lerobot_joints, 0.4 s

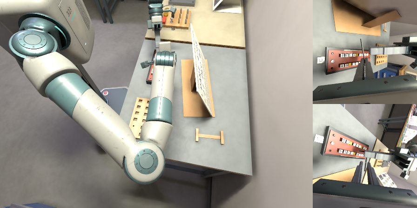R joints 67 49 -82 131 -105 43 -98, 466 -16 927, 9 76 -65, 0 65 76, 17. L joints 60 45 -74 133 76 -55 -97, 428 10 908, 0 -70 -71, 2 -71 70, 4. Torso joints 688. Base. Camera 416 -599 1540, -2 45 -89, 100 -5 -5
{"right_j1.pos": 67.4, "right_j2.pos": 48.6, "right_j3.pos": -81.9, "right_j4.pos": 131.1, "right_j5.pos": -104.8, "right_j6.pos": 43.1, "right_j7.pos": -97.7, "right_grip.pos": 13, "left_j1.pos": 59.9, "left_j2.pos": 45.0, "left_j3.pos": -74.1, "left_j4.pos": 133.1, "left_j5.pos": 76.0, "left_j6.pos": -55.1, "left_j7.pos": -96.7, "left_grip.pos": 3, "t1.pos": 687.7, "forward.pos": 0.0, "left.pos": 0.0, "turn_left.pos": 0.0}

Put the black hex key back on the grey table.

{"right_j1.pos": 68.1, "right_j2.pos": 63.2, "right_j3.pos": -79.6, "right_j4.pos": 131.2, "right_j5.pos": -85.3, "right_j6.pos": 42.2, "right_j7.pos": -118.7, "right_grip.pos": 13, "left_j1.pos": 62.5, "left_j2.pos": 43.9, "left_j3.pos": -73.6, "left_j4.pos": 133.5, "left_j5.pos": 76.5, "left_j6.pos": -62.3, "left_j7.pos": -78.8, "left_grip.pos": 0, "t1.pos": 687.6, "forward.pos": 0.0, "left.pos": 0.1, "turn_left.pos": 0.0}
